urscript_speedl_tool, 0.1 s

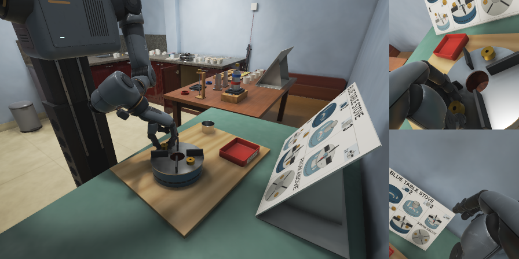R 69 -133 502, 0 100 0, 83 0 -56, 96, tips 17 -13 122, 29 106 123, 6 107 125, -18 107 121. L -103 340 528, 0 100 0, -95 0 -31, 16, tips 17 -31 123, 25 -64 124, 6 -62 124, -14 -42 57. Camera 424, 0 47 88, 100 1 0

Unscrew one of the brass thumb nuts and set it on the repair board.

speedl(in_tool([-0.001, 0.000, 0.000, 0.00, 0.00, 0.00]), a=5) # right
rq_move(0) # right
set_thumb([0.000, 0.000, 0.000]) # right
set_index([0.000, 0.000, 0.000]) # right
set_middle([0.000, 0.000, 0.000]) # right
set_ring([0.000, 0.000, 0.000]) # right
speedl(in_tool([0.000, 0.001, 0.000, 0.00, -0.01, -0.14]), a=5) # left
rq_move(250) # left
set_thumb([-0.010, 0.075, 0.020]) # left
set_index([0.005, -0.041, 0.010]) # left
set_middle([0.000, -0.036, 0.015]) # left
set_ring([0.000, 0.000, 0.000]) # left
